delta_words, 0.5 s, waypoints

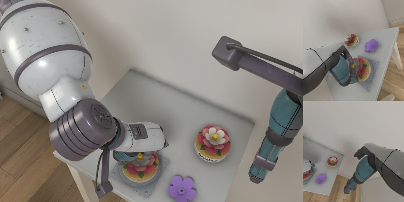R 197 318 204, 0 100 0, 61 0 79, 119, tips 21 -14 152, 30 130 154, 6 130 155. L -6 595 313, -10 98 20, -91 -1 -41, 10, tips 24 -35 133, 26 -76 135, 9 -54 89. Camera 1459, 3 77 63, 100 -4 0

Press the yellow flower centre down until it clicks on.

R right 0 L up 12 tipnear 11 tipright 5 close 2t500496501i500498500m500500504
